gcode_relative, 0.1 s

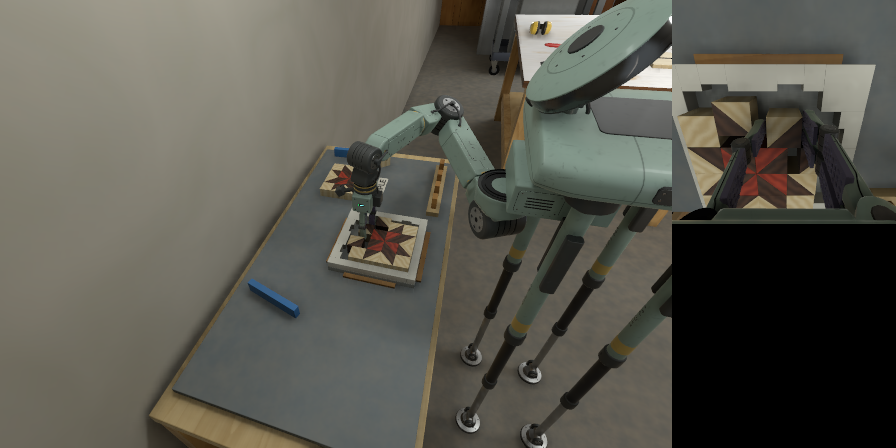R 574 38 916, 0 0 -100, -1 -100 0, 46. Base. Camera 370 783 1647, 27 -68 -68, -95 -31 -7

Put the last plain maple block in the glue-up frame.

G91 G1 X0.0 Y-0.5 Z6.0
